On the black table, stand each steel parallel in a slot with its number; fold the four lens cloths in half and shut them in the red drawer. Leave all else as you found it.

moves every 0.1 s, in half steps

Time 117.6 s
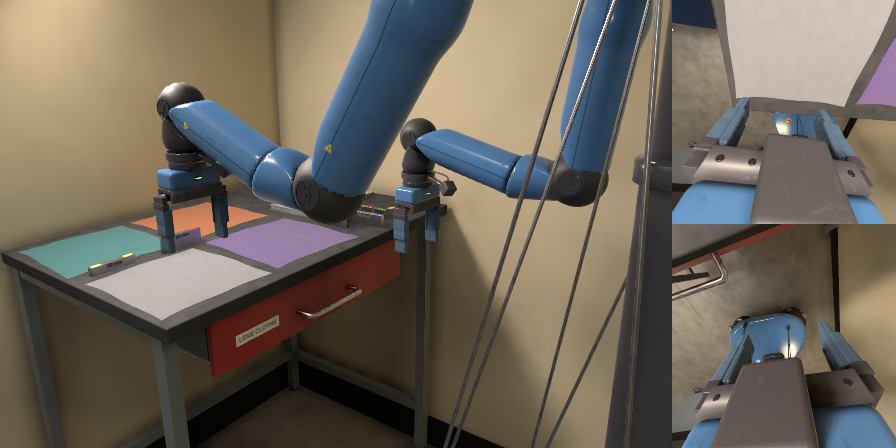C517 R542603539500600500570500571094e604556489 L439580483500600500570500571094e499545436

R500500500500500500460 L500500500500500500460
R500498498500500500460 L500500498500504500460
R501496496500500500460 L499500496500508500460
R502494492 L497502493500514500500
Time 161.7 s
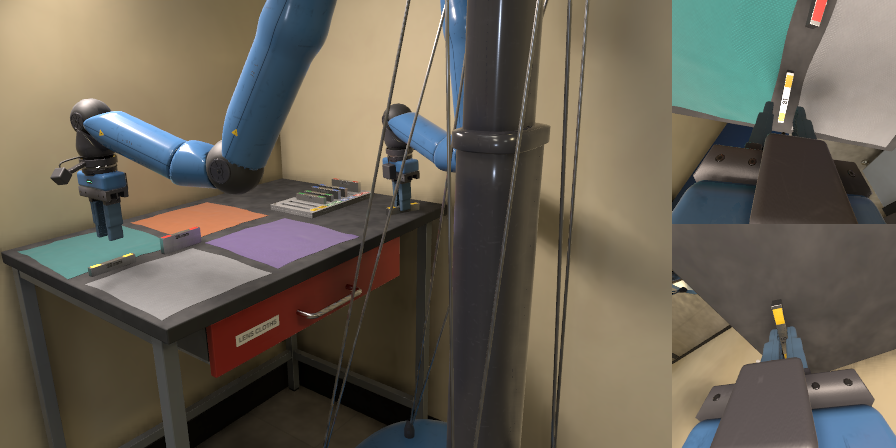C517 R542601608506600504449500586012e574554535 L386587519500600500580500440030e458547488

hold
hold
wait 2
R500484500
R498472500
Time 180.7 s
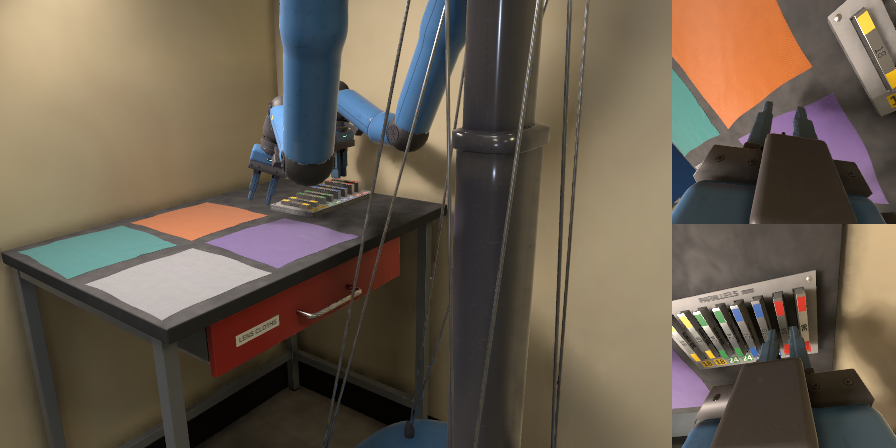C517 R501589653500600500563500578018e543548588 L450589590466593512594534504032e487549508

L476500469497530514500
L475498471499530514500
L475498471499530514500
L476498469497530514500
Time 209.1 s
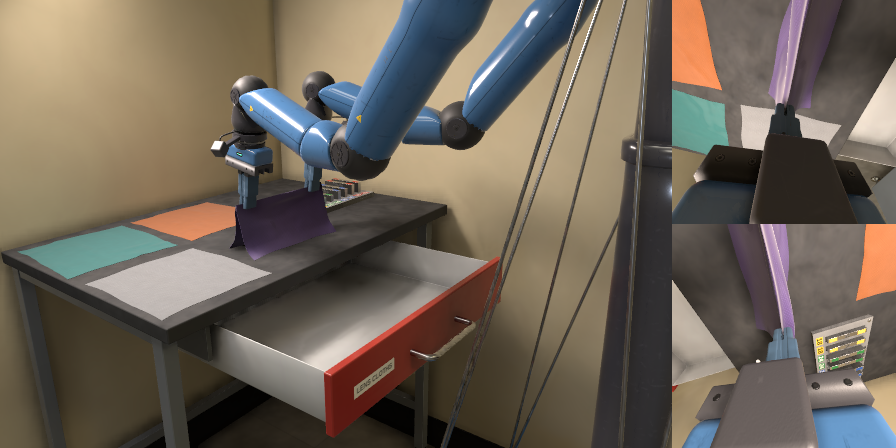C517 R485578574488599511427483566002e564539539 L453578539488599511573516433002e511539475

R507470497509500508500 L507470497508500510500
R511474498506500509500 L511472496507500507500
R517478497507500507500 L517478495507500507500
R529486496505500505500 L530486494
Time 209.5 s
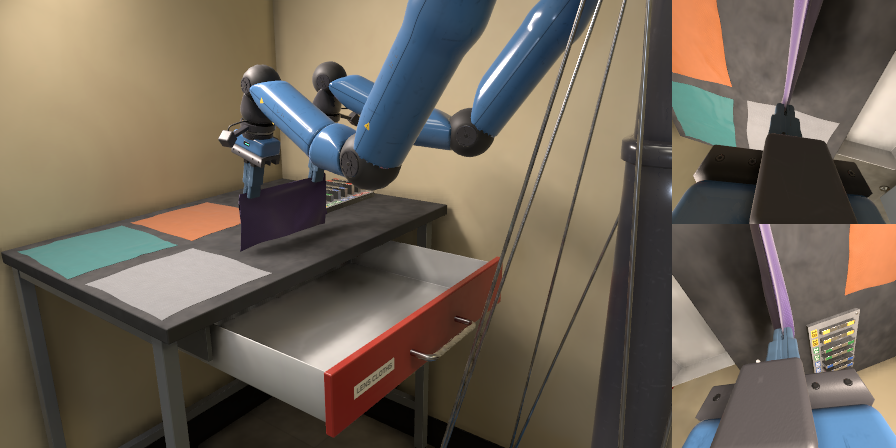C517 R488572574482597516428476565002e568542537 L456573538482597517572524435002e515543472

R540492492504498503500 L543492490503498505500
R546496493504498503500 L547496491
R548498493504498503500 L549500489502498502500
R548500493502498502500 L549500489504498503500
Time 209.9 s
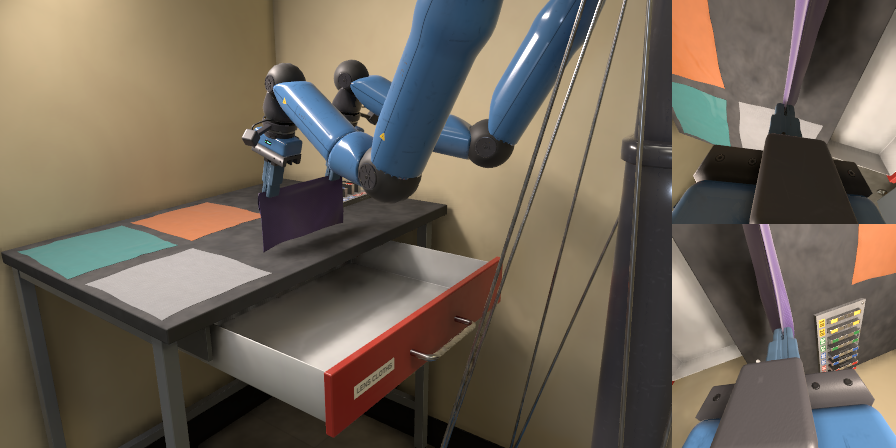C517 R498572572479596518428472563002e577548534 L467572536479596518572528436002e522547467

R546500493502500502500 L549500491504498503500
R546500493504500503500 L547500489502498502500
R546500493504498503500 L549500489502498502500
R548500493 L549500489502498502500
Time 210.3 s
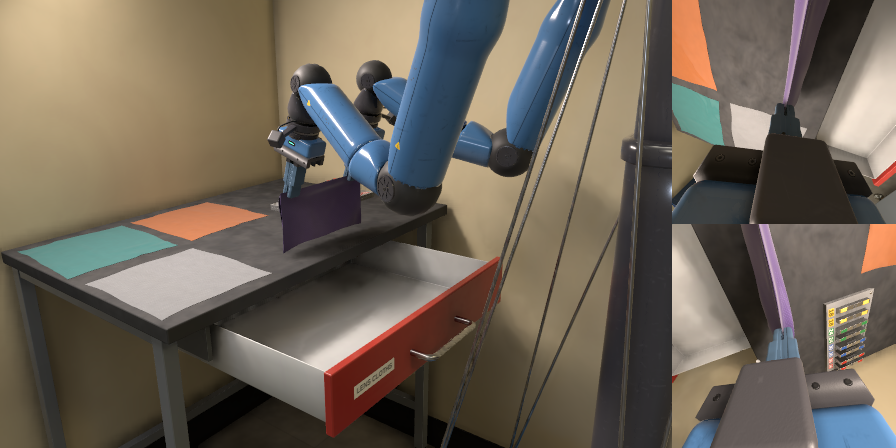C517 R509572570477595519428470562002e587552531 L478572534477595520572531438002e529551462

R548500493504498503500 L549500489502498502500
R548500493 L549500489502498502500
R548500493504498503500 L547500489502498502500
R546500493 L547500491504498503500
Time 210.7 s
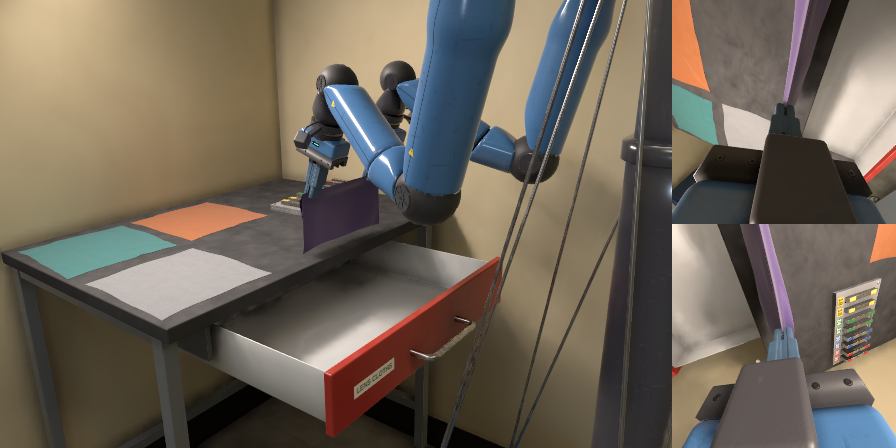C517 R519572568474594521428466560002e597555527 L489572532475594521572533439002e535553457

R546500493502498502500 L549500491503498505500
R546500493504498503500 L549500489
R546500493 L547500489502500502500
R542500494502500500500 L543500490502498502500
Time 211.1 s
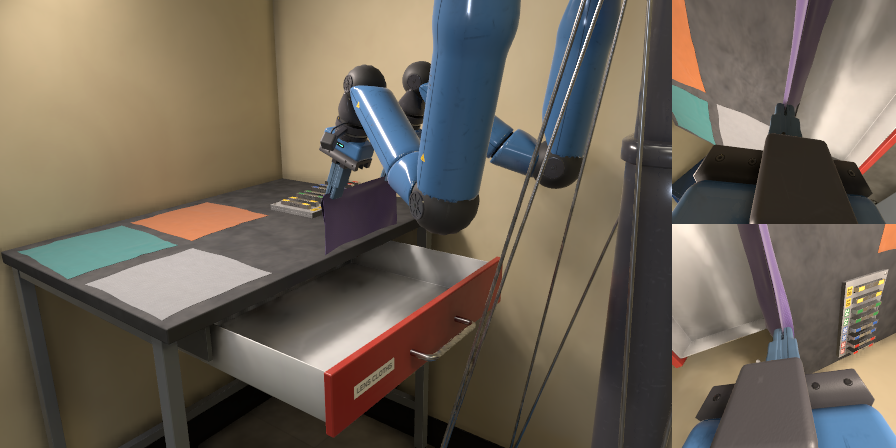C517 R530572566472593522428464559002e607556522 L499572529472593523572536441002e540555451

R538500495502500502500 L536500493502498502500
R529500496 L527500495
R519500498502498500500 L519502496
R508500500 L509500498
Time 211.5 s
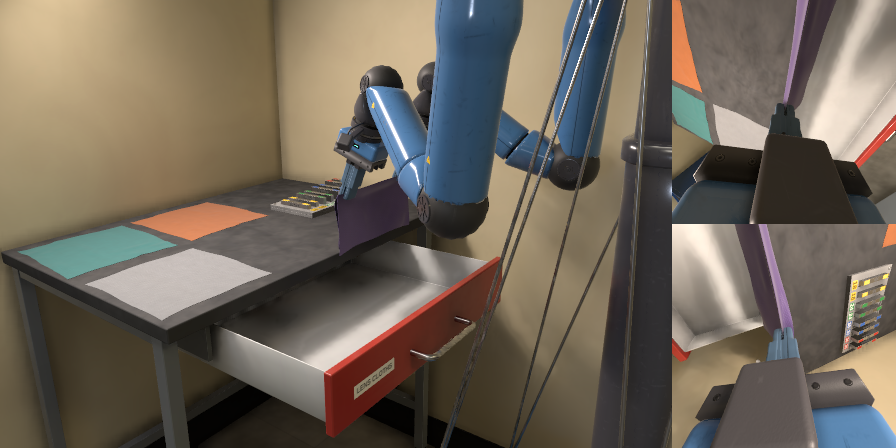C517 R535572566471593523428463558002e613557519 L505572528471593523572537441002e542556448

hold
L498500500
hold
R502500500
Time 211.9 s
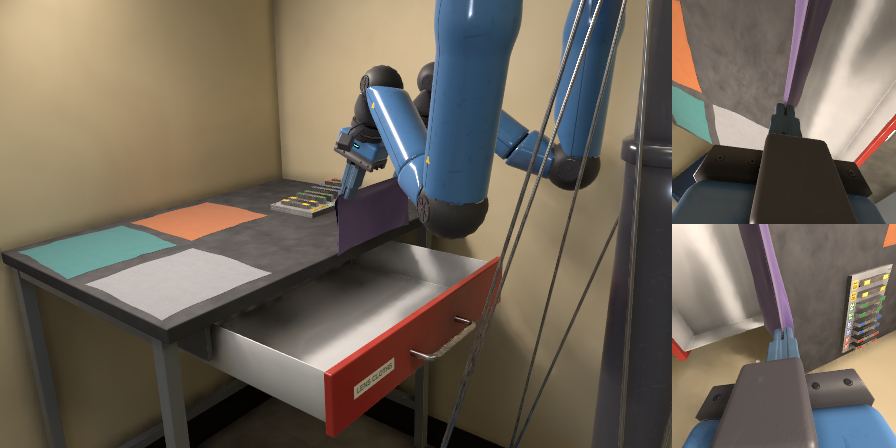C517 R535572566471593523427463558002e614557519 L505572528471593523572537441002e542556448

hold
hold
hold
hold
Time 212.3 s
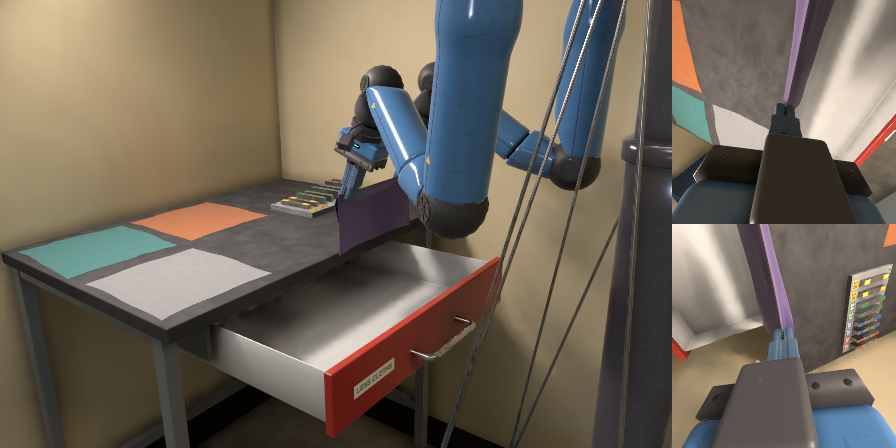C517 R535572566471593523427463558002e614557519 L505572528471593523572537441002e542556448

R500510500 L500510498
R500522500498502498500 L500522498
R502532498499500496500 L500532498498500498500
R502540498497500495500 L501542496495500495500
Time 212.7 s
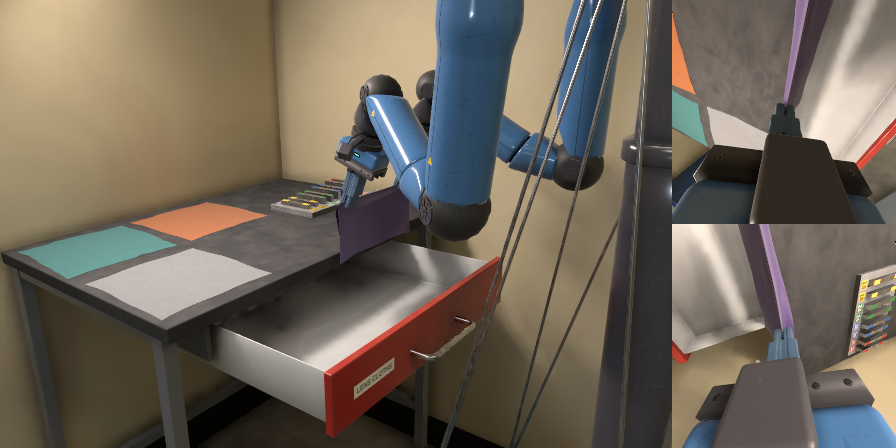C517 R536577565473594522427465559002e615557518 L506577528473594522573535441002e543556446

R502546498497500495500 L501548496495500495500
R502550498497500495500 L501550496495500495500
R503552496497500495500 L501552496497500495500
R503552496495500495500 L501554496497500495500
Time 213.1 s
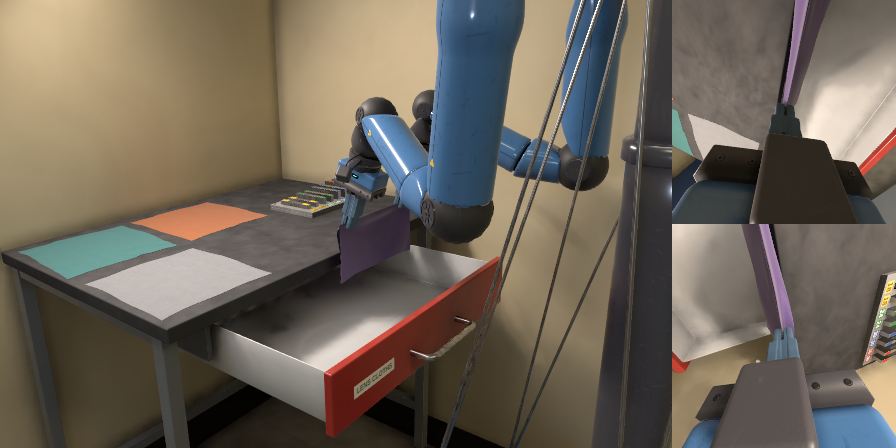C517 R536589565476595519426470560002e617557517 L506589528477595519574530440002e543556444

R502552498495500493500 L501552496495500495500
R502552498497500493500 L503552496495498495500
R505548497497500495500 L503550494495498495500
R507546495497500495500 L505546493497500495500
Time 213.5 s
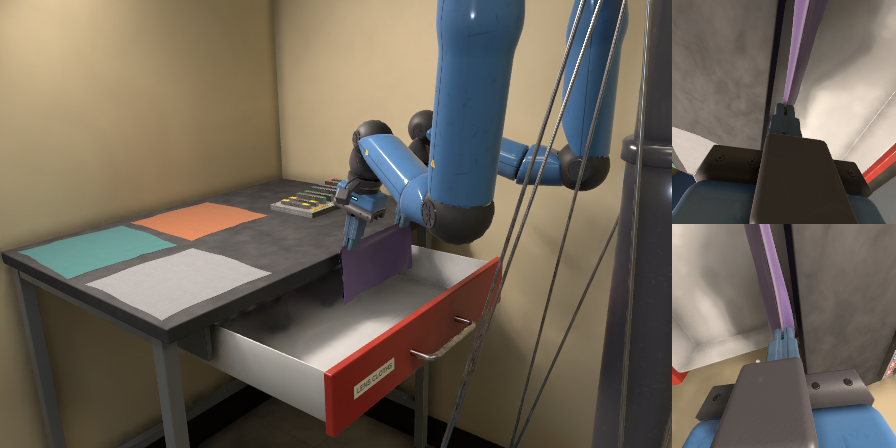C517 R537600564480597515424475561002e617557517 L507600527480597516576525440002e544556443

R510538492497500495500 L508540491497500495500
R514532489497500495500 L513534488495500495500
R517528487497500495500 L515528485495500495500
R519528487497500495500 L517528485497500495500
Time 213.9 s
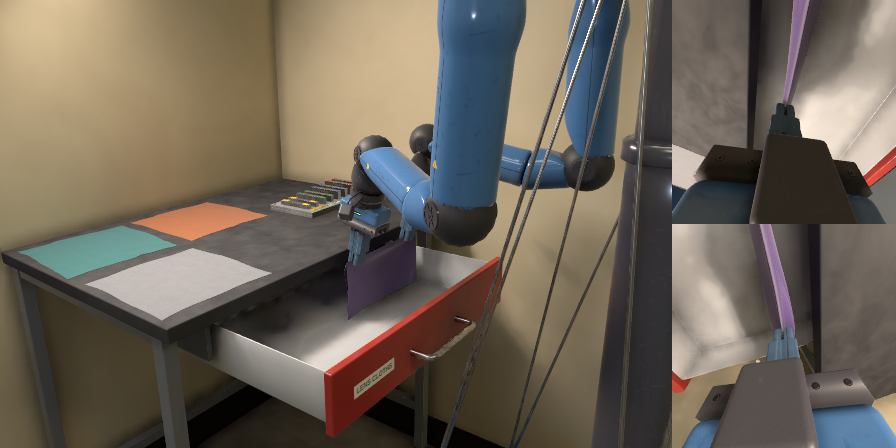C517 R540607562484598513424479561002e619557516 L510607524484598513576520439002e544556442

R519526485497500495500 L517528485497500495500
R519526485497500495500 L518526483495500495500
R519526485497500495500 L520526483
R519526485497500495500 L520528483496500497500
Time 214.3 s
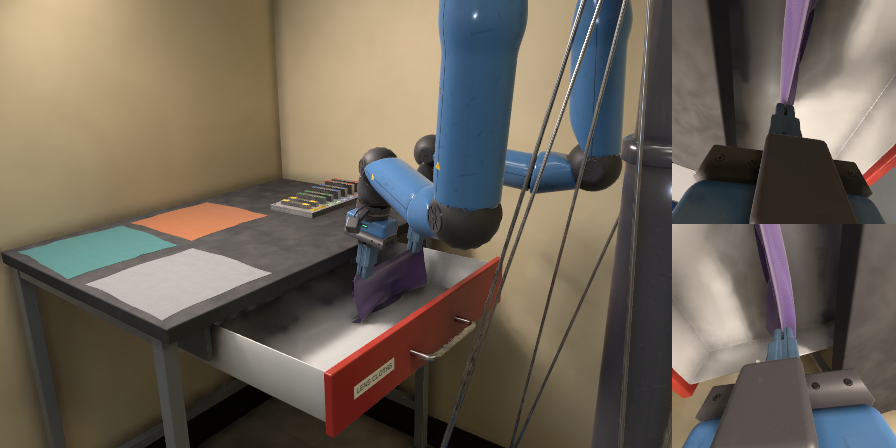C517 R544613558487599510423483562002e622556515 L514613521487599511577517438002e545557439

R520526483497500495500 L520528483495500495500
R520524483497500495500 L520526483495500495500
R519524485497500495500 L518526483497500495500
R521526486495500495500 L518526483497500495500
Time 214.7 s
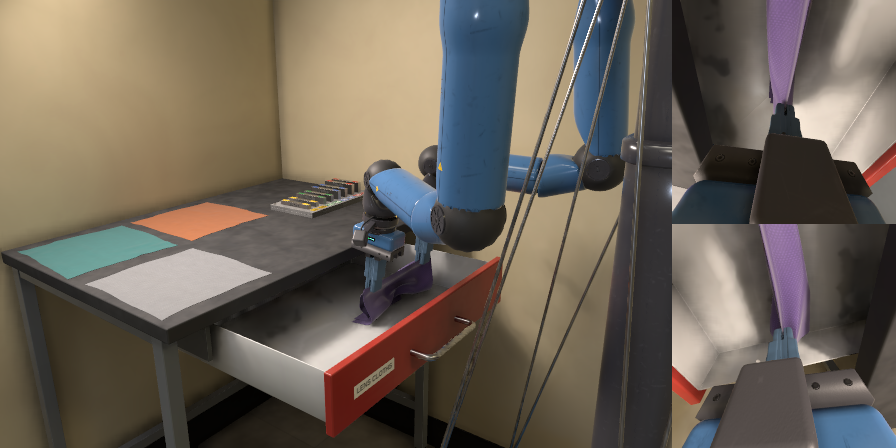C517 R548619555490599507422488562002e624556514 L518619518491599508578512438002e546557437

R521526486497500495500 L520524483497500495500
R519524485497500495500 L520526483497500495500
R519524485497500495500 L520526483496500497500
R521524486497500495500 L520526483496500497500
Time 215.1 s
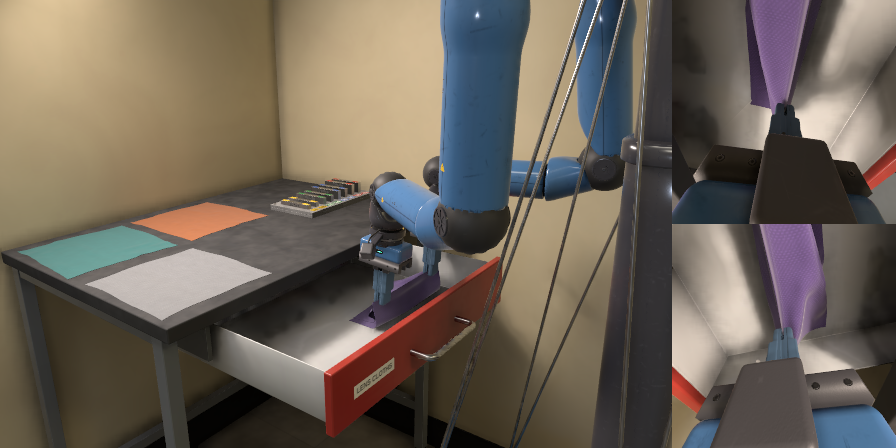C517 R552625551494600505422492562002e626556513 L522625514493600505578509438002e547557435

R521524486497500495500 L520524483497500495500
R519524485 L518524483495500495500
R519522485499500496500 L518524483
R519520485497500495500 L519520485496500497500
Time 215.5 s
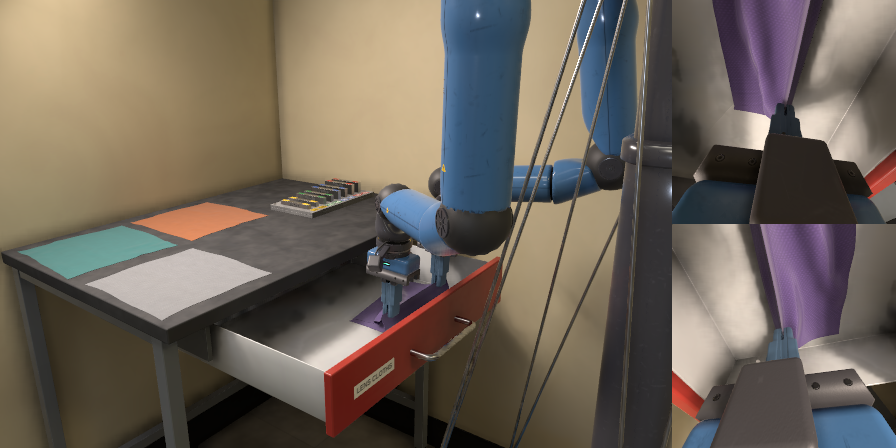C517 R556630548497600503422496562002e629555512 L526630511496600503578505438002e547557433

R517516487 L517516485497500495500
R514512489498500498500 L515514485
R514512489 L513512486498500498500
R516510489498500498500 L513510488
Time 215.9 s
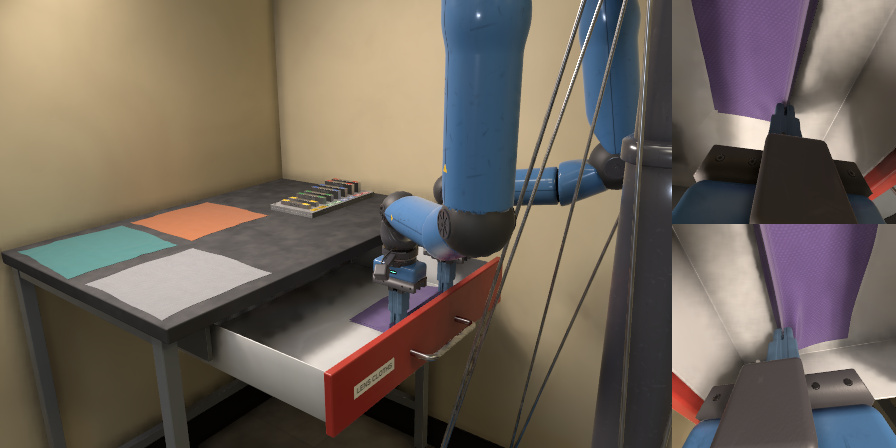C517 R560633545498600501422498562002e631555511 L530633508499600502578502438002e547557431

R516510489 L514510489498500500500
R516510489498500498500 L515510487498500498500
R514510489 L515510487498500498500
R512508490498500498500 L513508488
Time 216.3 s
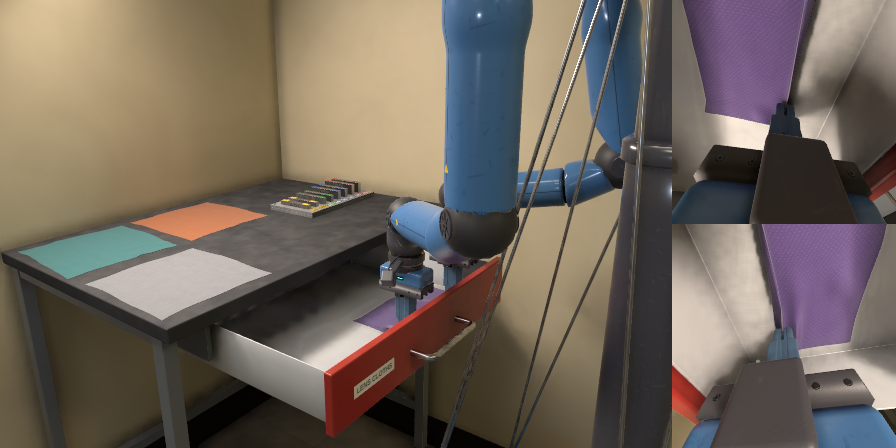C517 R563635543499600500422499562002e633554510 L533635505500600501578501438002e548557429

R509504496 L505504493498500500500
R504502499
hold
hold
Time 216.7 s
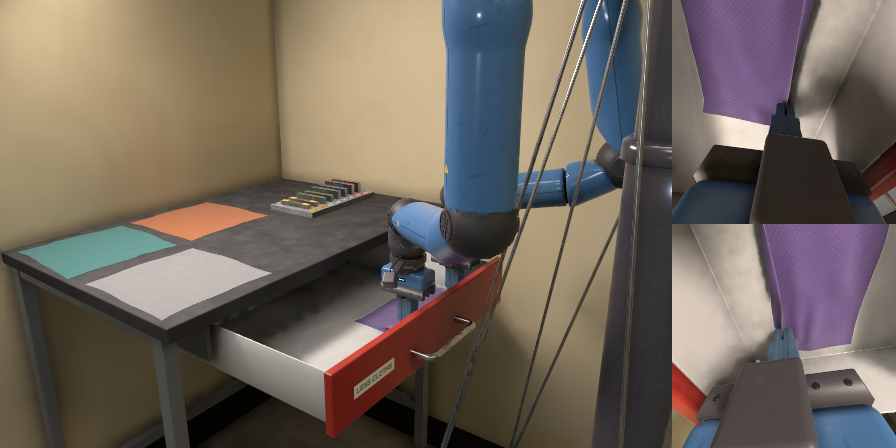C517 R564635542499600500422500562002e633554510 L534636505500600500578500438002e548557429

hold
hold
R502500502500500498522 L500500500498500500522
hold
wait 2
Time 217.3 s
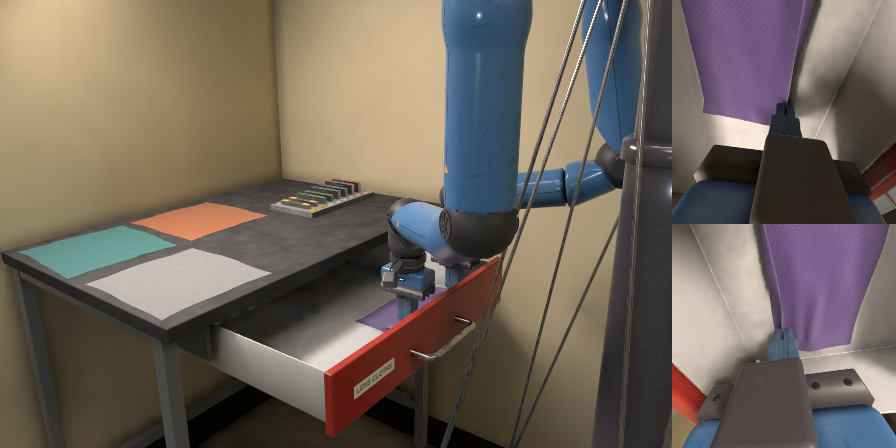C517 R564636542500600499422500562002e633554510 L534636505500600500578500438002e547557429

R500500500
hold
hold
hold
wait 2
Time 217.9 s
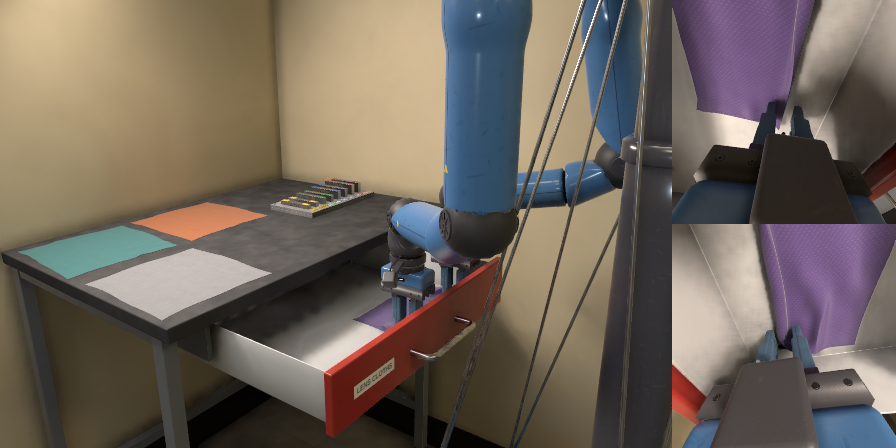C517 R564636542500600500422500562024e633554510 L534636505500600500578500438024e547557429

R500488500 L500488500
R500474500 L500474500
R500468502 L498468502
R498468502 L498466502
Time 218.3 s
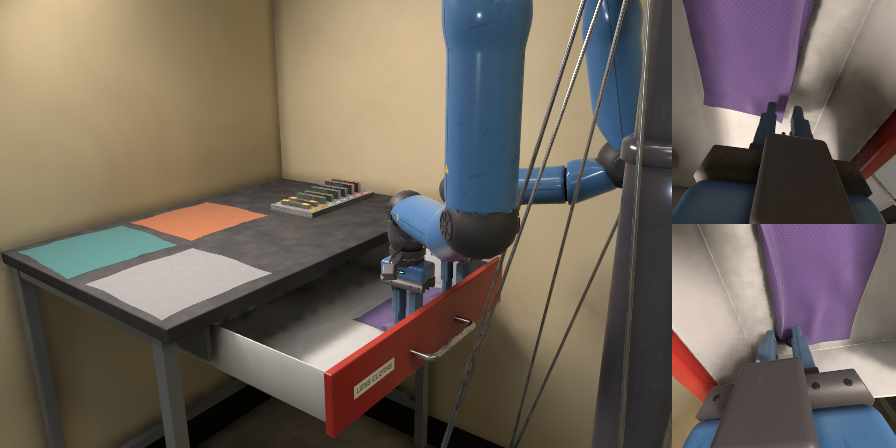C517 R564631542500600500422500562024e634554510 L533631505500600500578500438024e548557428

R496466501 L498466502
R493464503502500502500 L495464503502500502500
R488456508505500505500 L486456507505500505500
R481446513508500510500 L480446510508500510500
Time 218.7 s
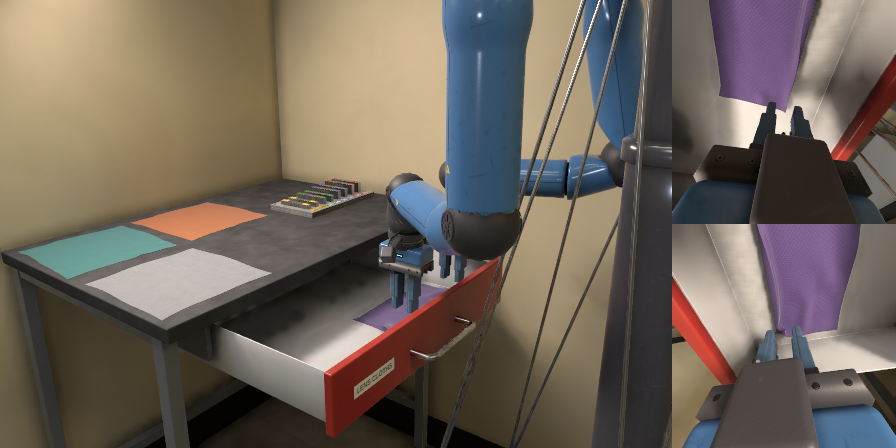C517 R562622543498600502422498562024e635554509 L532622506498600502578502438024e548556427

R472434517510500512500 L473434515509500514500
R468426518511500514500 L469426520509500514500
R466424520511500514500 L465424522511500514500
R465424522511500514500 L463424521513500517500
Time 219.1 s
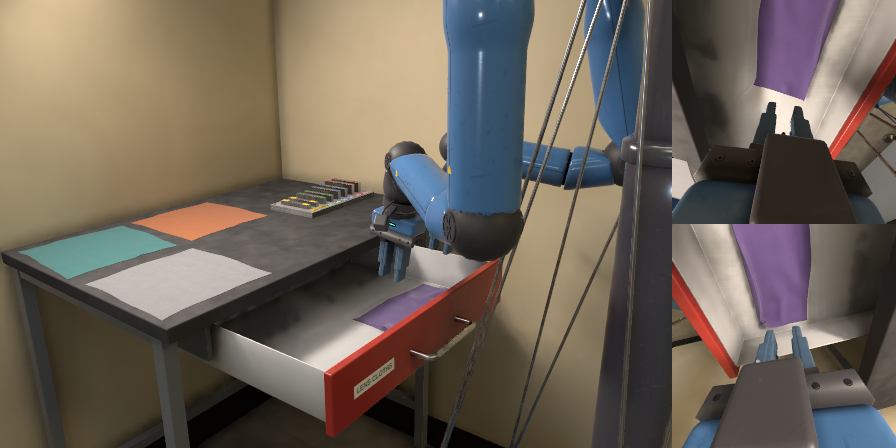C517 R555606547487599510423484562024e636554509 L525606510488599510577516438024e548556426

R458426524513500517500 L458426524513500517500
R450432527513500517482 L452432527513500517482
R441444531511500514500 L443444530511500514500
R434454534512500513500 L432454535509500514500
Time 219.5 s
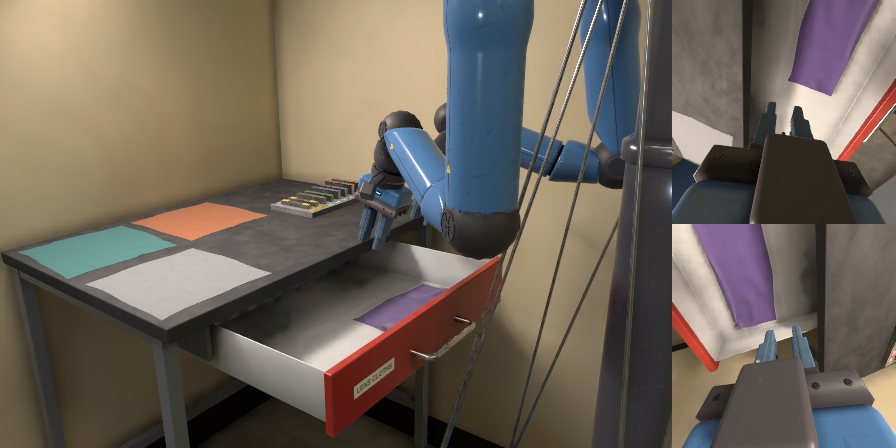C517 R544591553476595519426469559024e630555512 L514591516476595520574531441021e548557430

R426468536510500512500 L425468538510500512500
R421480537508500512500 L423480538510500512500
R421484537508500512500 L423486538508500512500
R421486537510500512500 L421486537508500512500
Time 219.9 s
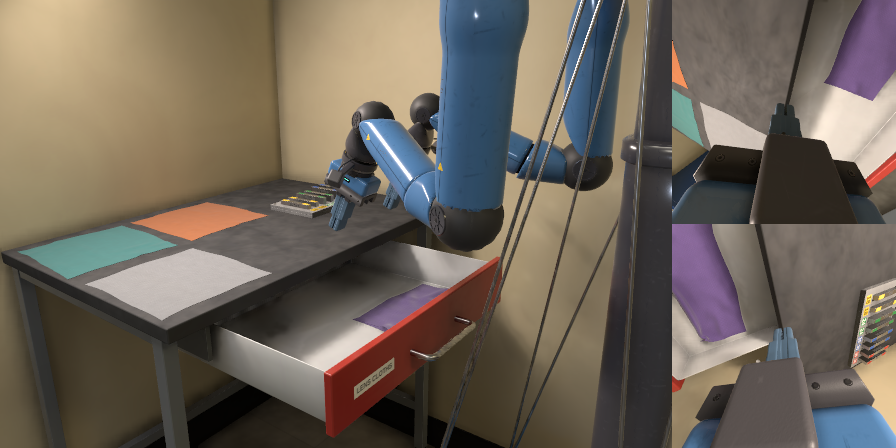C517 R527586562467591525429459557002e617557518 L497586525468591526571541443001e545557439

R423488538510500510500 L421488537508500512500
R422488536508500510500 L421488537508500512500
R422488536508500512500 L421488537510500510500
R421488537508500512500 L423488538510500510500
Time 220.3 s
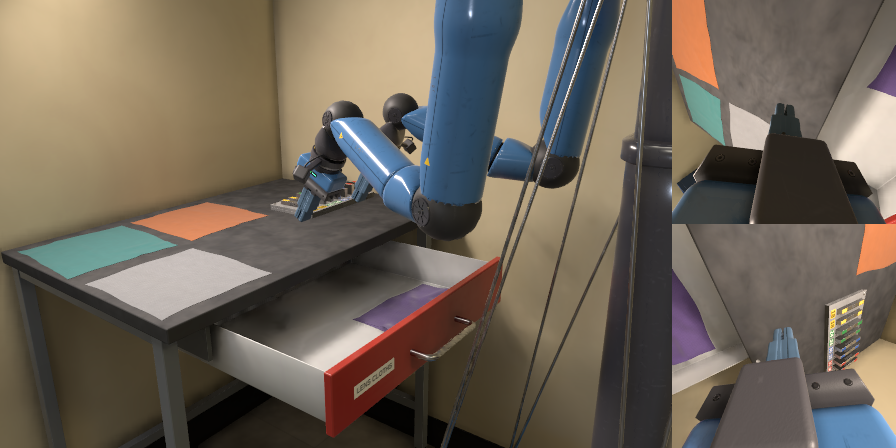C517 R509583570460586531433449554002e604556523 L479583533461586532567551446001e539556447

R423488538508500512500 L423488538508500512500
R423486538510502512500 L423488538508500512500
R421486537510502512500 L423488538510500512500
R422488536508500510500 L423488538510500510500
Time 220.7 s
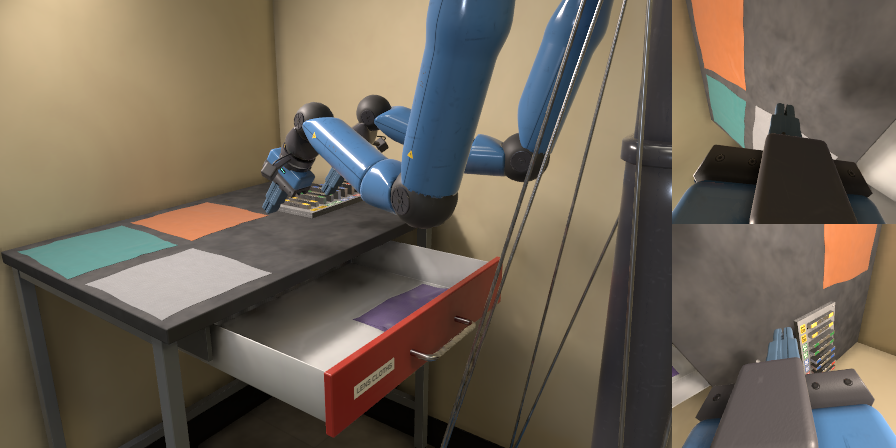C517 R492581579454580538438440551002e591553528 L462581542453580537562560449001e532553456

R424488536508498510500 L423488538508500510500
R424486536508500512500 L424488536508500512500
R428488535508500512500 L430490533508500510500
R437490528508500510500 L439490531509500508500
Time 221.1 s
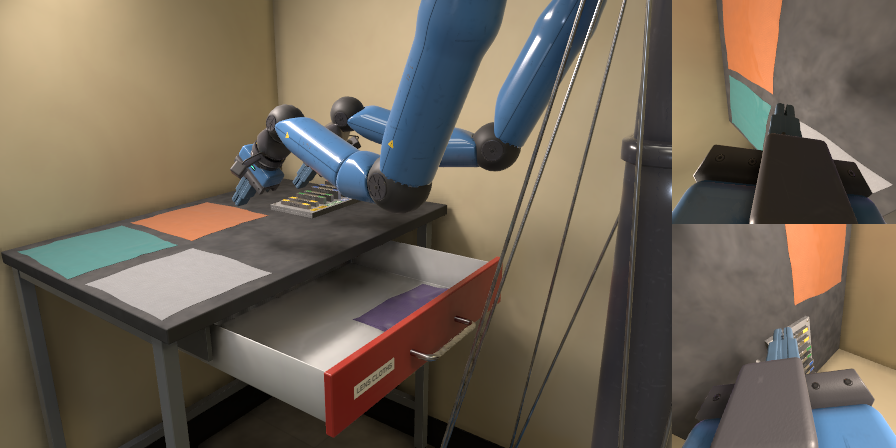C517 R474578587448574542442433547002e579548533 L445578550448574542558567453001e524549463

R455492522 L455490524507500507500
R471494515503500505500 L471494515503500505500
R486496507 L488498508502500502500
hold
